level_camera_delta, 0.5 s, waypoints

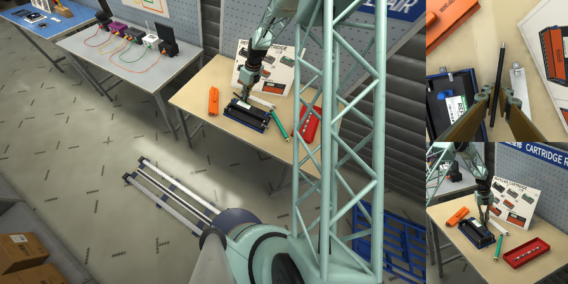R 222 735 753, 0 100 0, 76 0 65, 11. Camera 759, 0 88 48, 100 0 0

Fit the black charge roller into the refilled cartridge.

R500481500500501500489
